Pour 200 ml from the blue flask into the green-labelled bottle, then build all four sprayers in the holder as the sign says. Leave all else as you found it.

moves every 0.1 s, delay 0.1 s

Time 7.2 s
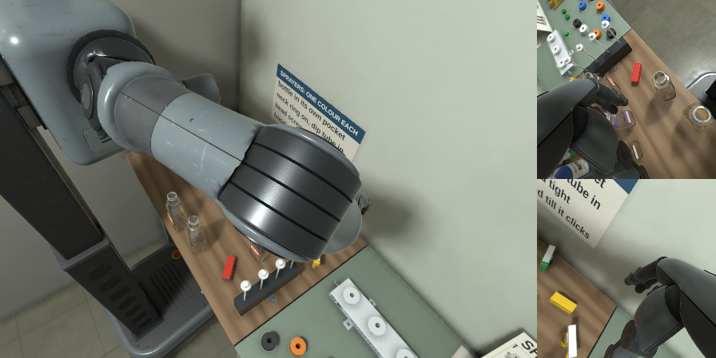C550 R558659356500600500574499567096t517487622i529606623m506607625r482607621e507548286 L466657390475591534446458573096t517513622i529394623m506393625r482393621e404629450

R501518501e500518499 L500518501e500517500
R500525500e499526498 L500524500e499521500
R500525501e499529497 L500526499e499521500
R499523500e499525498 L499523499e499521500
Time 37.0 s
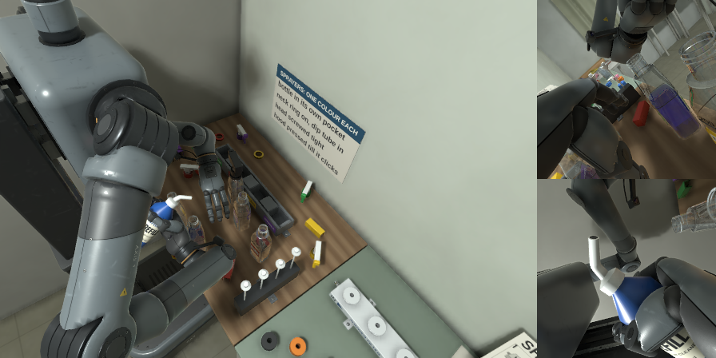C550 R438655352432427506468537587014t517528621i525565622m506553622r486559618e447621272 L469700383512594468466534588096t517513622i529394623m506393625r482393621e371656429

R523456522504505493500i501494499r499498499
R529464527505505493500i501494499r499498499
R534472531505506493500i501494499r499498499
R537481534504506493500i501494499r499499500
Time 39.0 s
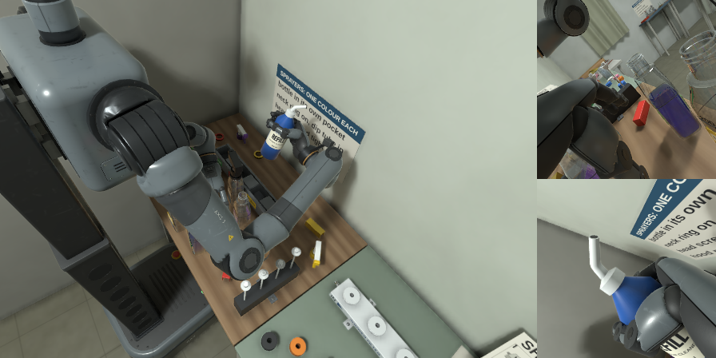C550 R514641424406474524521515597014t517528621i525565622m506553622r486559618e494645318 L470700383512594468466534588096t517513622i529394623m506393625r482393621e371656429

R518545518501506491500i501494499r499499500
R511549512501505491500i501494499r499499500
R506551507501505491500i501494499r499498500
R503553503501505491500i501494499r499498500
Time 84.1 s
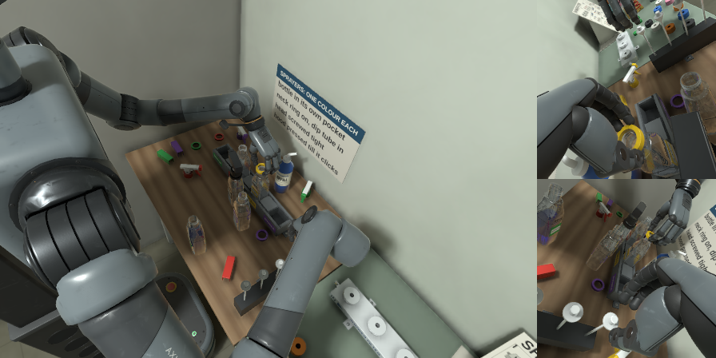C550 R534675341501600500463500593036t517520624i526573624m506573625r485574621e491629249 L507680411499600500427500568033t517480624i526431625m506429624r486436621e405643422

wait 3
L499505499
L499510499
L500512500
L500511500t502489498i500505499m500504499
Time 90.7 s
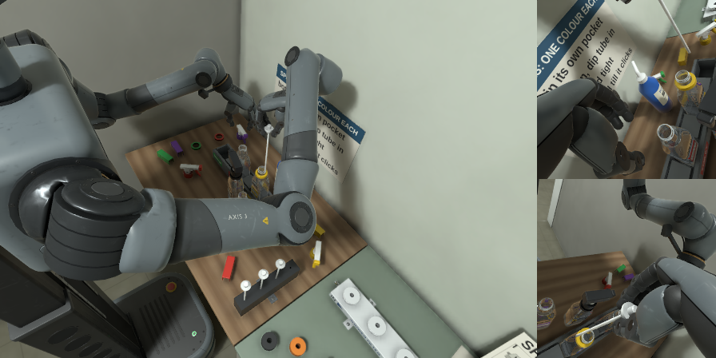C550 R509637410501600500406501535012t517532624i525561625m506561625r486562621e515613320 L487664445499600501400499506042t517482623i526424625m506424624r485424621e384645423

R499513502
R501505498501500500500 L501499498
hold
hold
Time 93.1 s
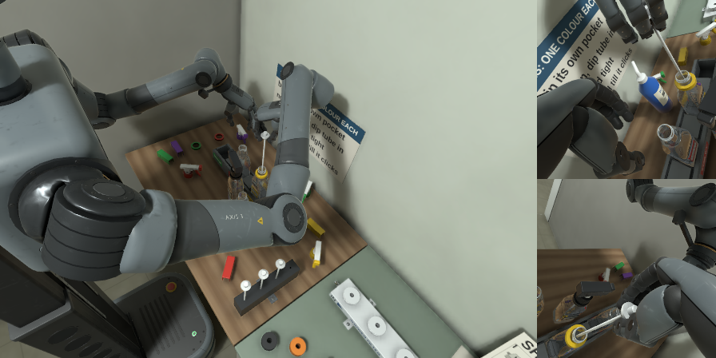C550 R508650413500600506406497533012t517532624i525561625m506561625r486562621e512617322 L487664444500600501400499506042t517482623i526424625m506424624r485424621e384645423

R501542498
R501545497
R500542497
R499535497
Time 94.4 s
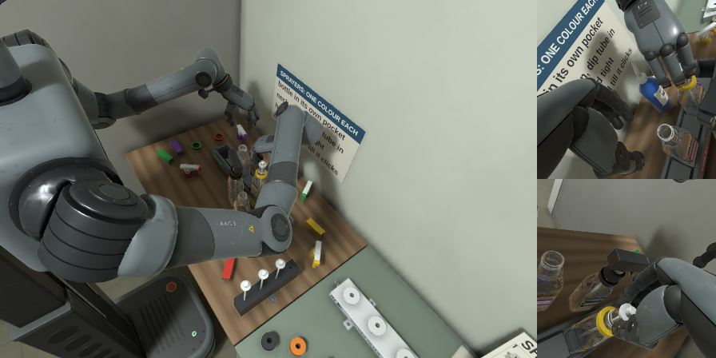C550 R509677412500600506406497533021t517528624i525566625m506566625r486566621e506626321 L487664444499600500400499506042t517482623i526424625m506424624r485424621e384645423

hold
hold
hold
hold
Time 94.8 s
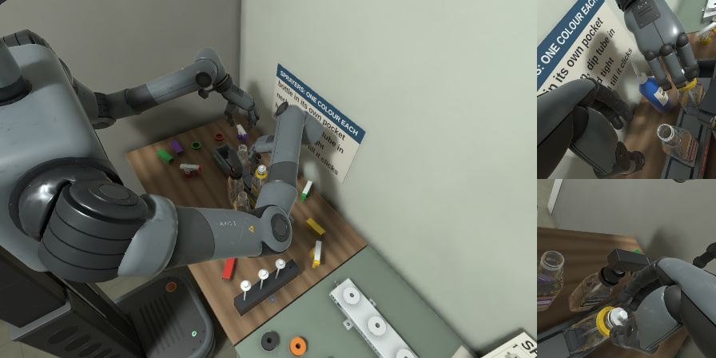C550 R509677412500600506406497533032t517523624i526571625m506571625r485572621e506626321 L487664444499600500400499506042t517482623i526424625m506424624r485424621e384645423

hold
hold
R500488499t500501500i500499500m500499500r500499500
R503479495
R512484480
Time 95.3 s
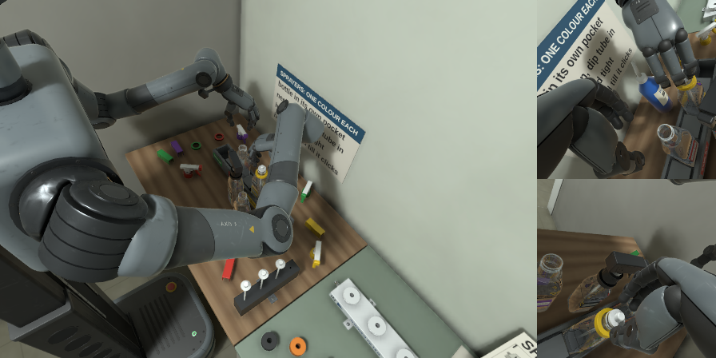C550 R509674411500600506406498533031t517523624i526571625m506571625r485571621e506626320 L487664445499600500400499506042t517482623i526424625m506424624r485424621e384645423

R520496463i500499500r500499500
R525506454499501501500
R527511453
R526514454498501500500
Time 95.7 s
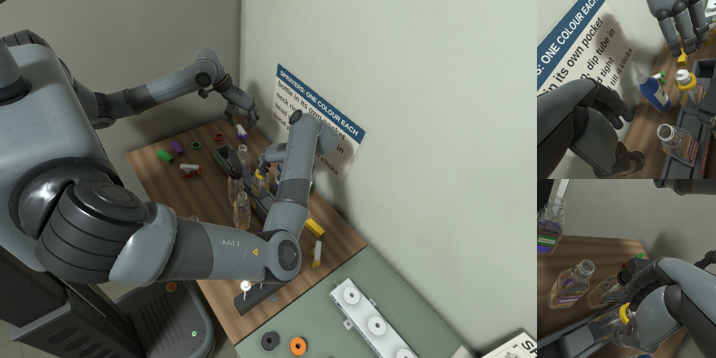C550 R518673396499600506406497534030t517523624i526570625m506570625r485570621e510627308 L487664444500600500400500506042t517482623i526424625m506424624r485424621e384645423

R525515455
R525516455
R525516454499501500500
R525516455498501500500e502496473
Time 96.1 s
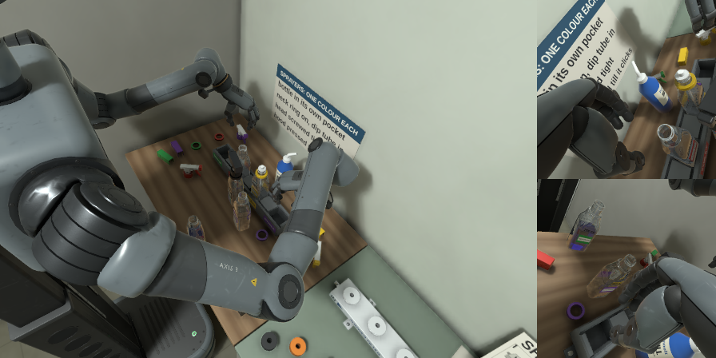C550 R529680376500600505406498535030t517523624i526570625m506570625r485570621e511628294 L487664445500600500400500506042t517482623i526424625m506424624r485424621e384645423

R526517455
R525517455499501500500
R525517455499501500500
R525517455
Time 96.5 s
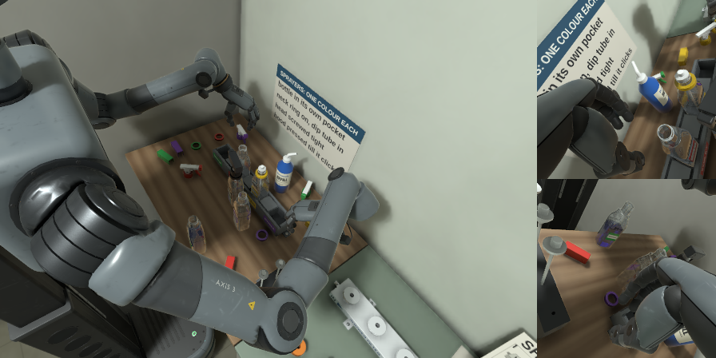C550 R540687356500600503407499536030t517523624i526570625m506570625r485570621e511627282 L487664444499600500400499506042t517482623i526424625m506424624r485424621e384645423

R525517455498501500500
R525517455
R525517456
R524517456499501499500
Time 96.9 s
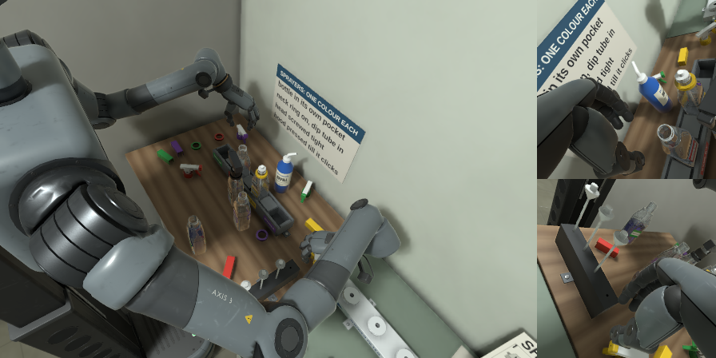C550 R551694337500600502407499537030t517523624i526570625m506570625r485570621e510625276 L487664444500600501400499506042t517482623i526424625m506424624r485424621e384645423

R523516458
R519512466499500500500
R513508476499500500500
R507505488
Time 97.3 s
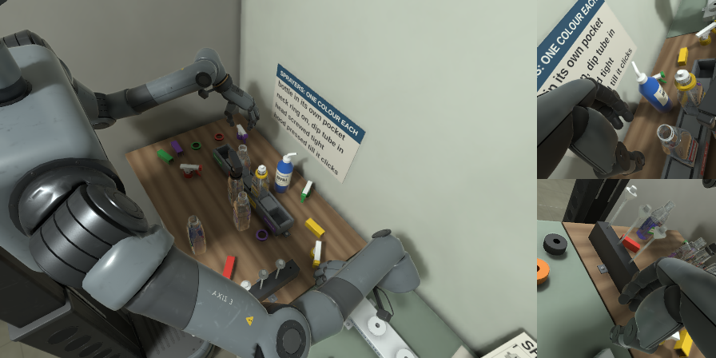C550 R560700320500600501408499538030t517523624i526570625m506570625r485570621e511624275 L487664444500600501400499506042t517482623i526424625m506424624r485424621e384645423

R502501497
hold
hold
B500500501
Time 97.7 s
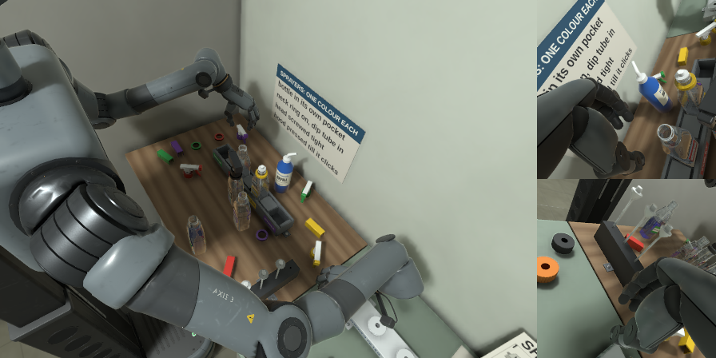C550 R561701319500600501408500538030t517523624i526570625m506570625r485570621e511624276 L487664444499600500400499506042t517482623i526424625m506424624r485424621e384645423

B500500510
B500500527
L499500501 B501500547
R499499503 B501500560
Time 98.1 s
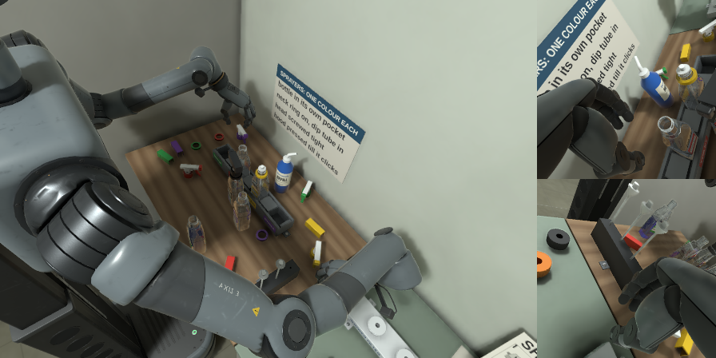C550 R561701325500600501406500534030t517523624i526570625m506570625r485570621e513624279 L482664448499600501400499502042t517482623i526424625m506424624r485424621e381645423

L497501503 B501500564
R499500502 B500500560
B500500548
L501498498 B500500532
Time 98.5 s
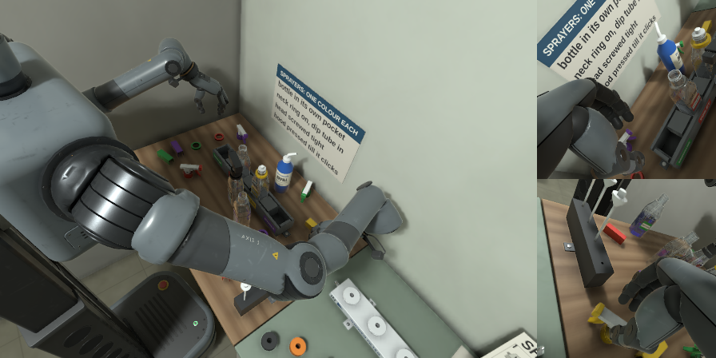C550 R558701356500600500401500516030t517523624i526570625m506570625r485570621e520624300 L458664461499600500401499483042t517482623i526424625m506424624r485424621e364645417

R501500497 L502499498 B500500512
R502500497 L503500499
L502500499
hold
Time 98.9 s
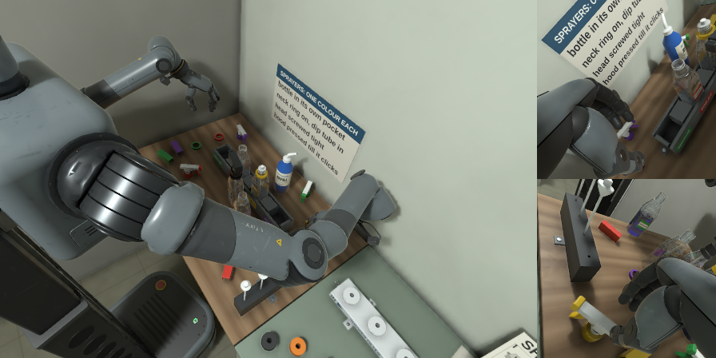C550 R558701361500600500401500512030t517523624i526570625m506570625r485570621e521624307 L453664463500600500402500480042t517482623i526424625m506424624r485424621e359645415

hold
hold
hold
hold
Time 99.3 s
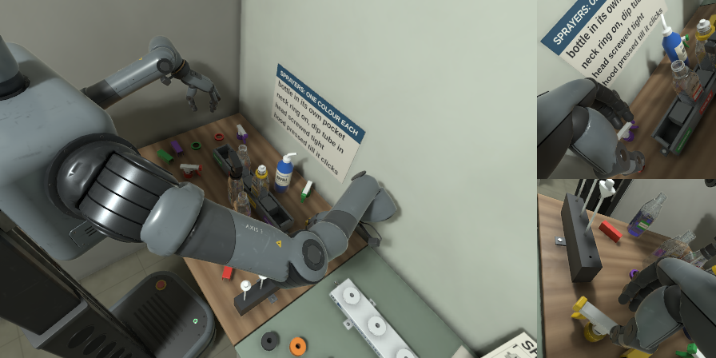C550 R558701360500600500401500512030t517523624i526570625m506570625r485570621e521624306 L453664463499600500402500480042t517482623i526424625m506424624r485424621e359645415

hold
R501506501
R501513502
R500519503
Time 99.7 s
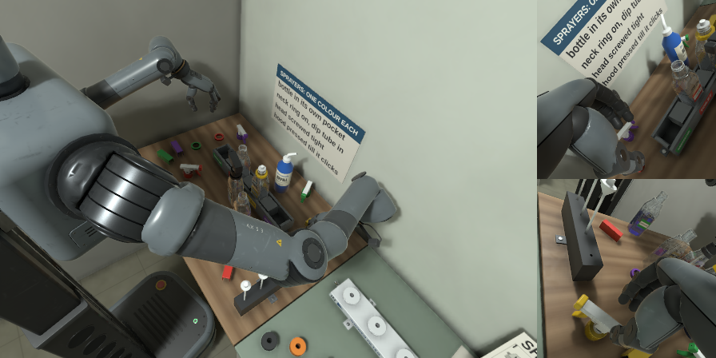C550 R558703361500600501401500512030t517523624i526570625m506570625r485570621e521624307 L453664462499600500402499480042t517482623i526424625m506424624r485424621e359645415

R501522502500500499500t500503500i500497500m500497500r500497500
R501520501t500505499i500497499m500499499
R500515500t501511497i499493498m500497499
R500508500t500503500i500498500m500499500
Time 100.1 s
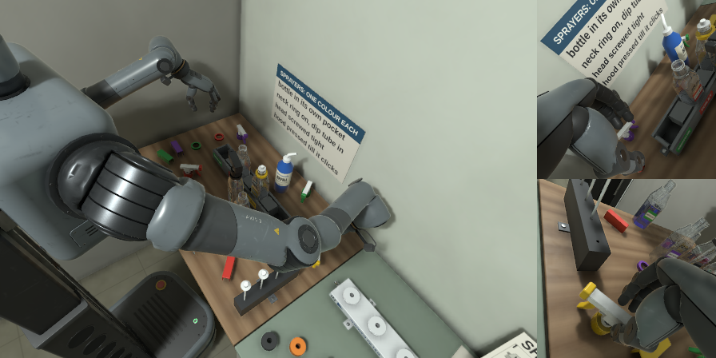C550 R558711361500600500401500512024t517527623i525567624m506569624r486568621e519626315 L453664463499600500402499480042t517482623i526424625m506424624r485424621e359645415

R500502499t500506499i500496500m500497500
Rt501510497i500494499m500497499r500495500
R500500499t501513496i499492498m500495499r501493500
Rt502515495i499490497m500495499 L501500500
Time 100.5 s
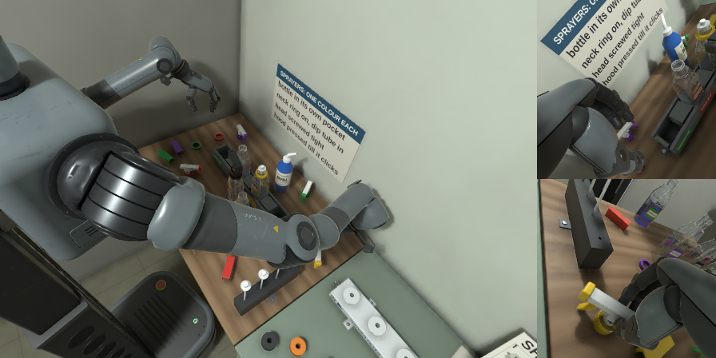C550 R558712361501600501401501512014t517534622i525564624m506566624r486565621e519626316 L453664463499600500402499480042t517482623i526424625m506424624r485424621e359645415

Ri499489497m500495499
Rt502515495i499488496m500494498
Rr500499500
Rt502516494
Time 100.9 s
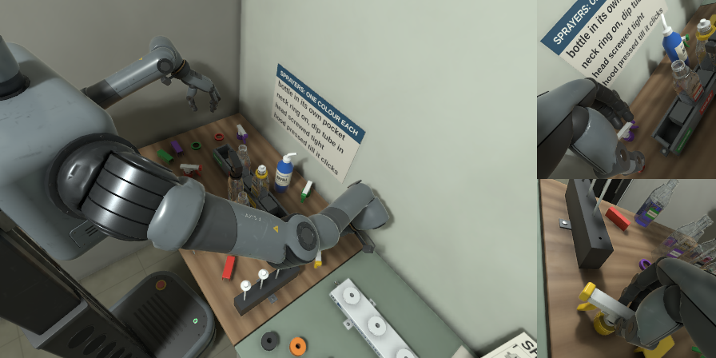C550 R558713361501600501401500512013t517534622i525563624m506564624r486560621e519626316 L453664463499600500402499480042t517482623i526424625m506424624r485424621e359645415

Rt503517494r500499500
R500498500
R499487501
R498476503500501500500
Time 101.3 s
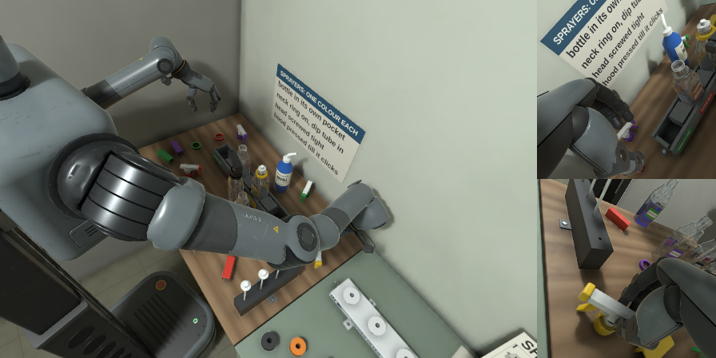C550 R558712361501600500401500512012t517534622i525563624m506564624r486559621e519626316 L453664463499600500402499480042t517482623i526424625m506424624r485424621e359645415

R489467512500505500500
R479462522500508500500 L499499499
R472461529500509500500
R470464532500510501500e501497486
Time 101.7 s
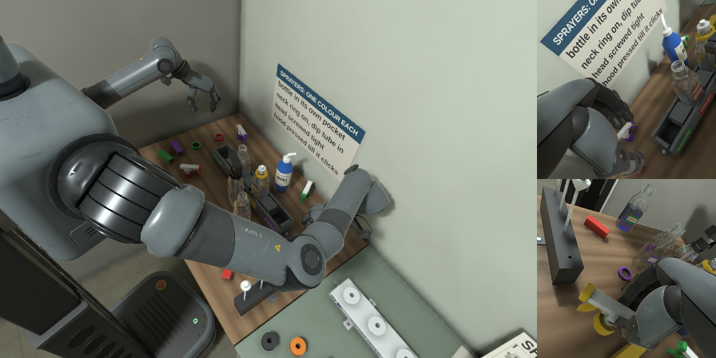C550 R552697368501600500402501520012t517534622i525563624m506564624r486559621e520625305 L453664462499600500402499480042t517482623i526424625m506424624r485424621e359645415

R469467533500510501500
R469468533500510501500
R468468534501510501500 L500500500
R468469534501510500500
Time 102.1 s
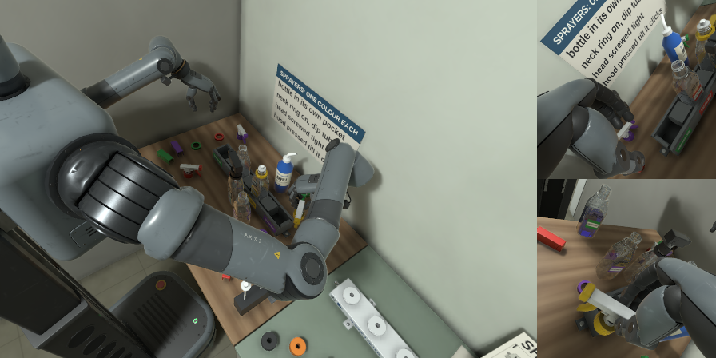C550 R539683382501600500406501534012t517534622i525563624m506564624r486559621e520625301 L453664463499600500402499480042t517482623i526424625m506424624r485424621e359645415

R468470534500510500500
R467469535500510501500 L500500500
R467470535500510501500
R467472535501510500500
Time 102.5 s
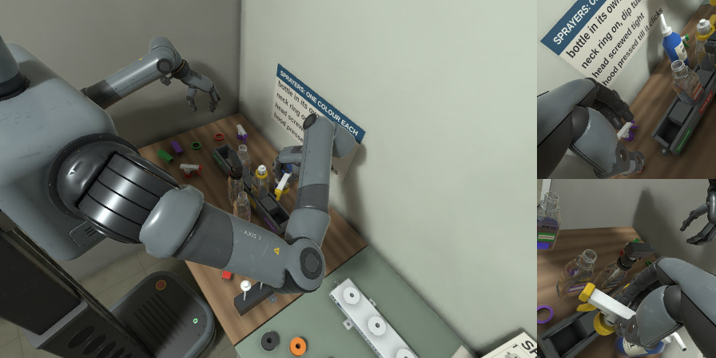C550 R525669397501600500412501548012t517534622i525563624m506564624r486559621e520625304 L453664463499600500402499480042t517482623i526424625m506424624r485424621e359645415

R467475535501509500500
R468480533500509501500
R477496523500506501500
R488511512501503500500
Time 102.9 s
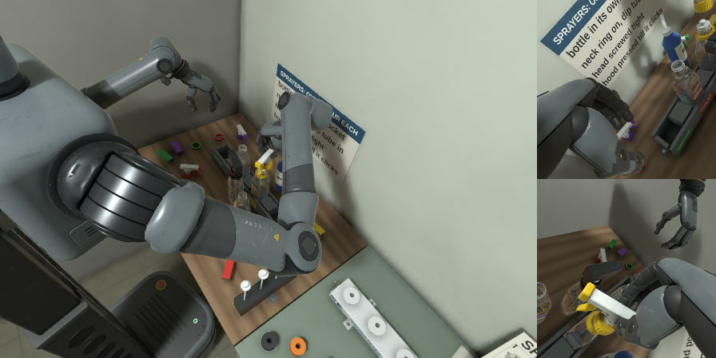C550 R511660411500600500419500559012t517534622i525563624m506564624r486559621e519626312 L453664462499600500402499480042t517482623i526424625m506424624r485424621e359645415

R497513503
hold
hold
hold
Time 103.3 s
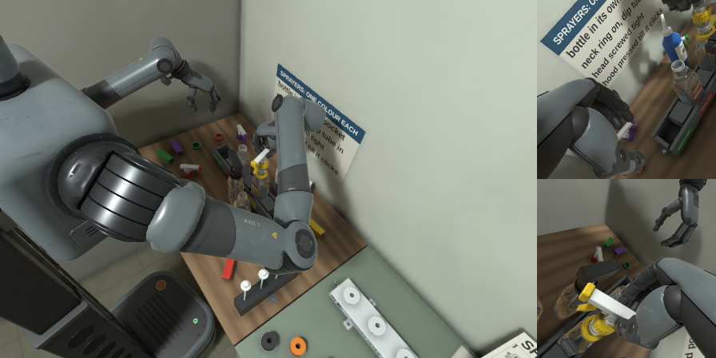C550 R509664413500600501420500560012t517534622i525563624m506564624r486559621e518628314 L453664462499600500402499480042t517482623i526424625m506424624r485424621e359645415

hold
R500501501499500501500t504516495m500494498
R500503501498500502500
R500504501 L500500500
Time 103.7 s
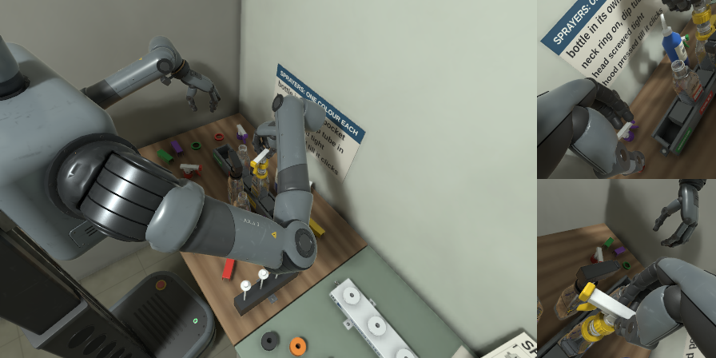C550 R509664413499600500420500560012t517534622i525563624m506564624r486559621e518628314 L453664463499600500402499480042t517482623i526424625m506424624r485424621e359645415

R500505500
R500506500
R499506499
R500504499
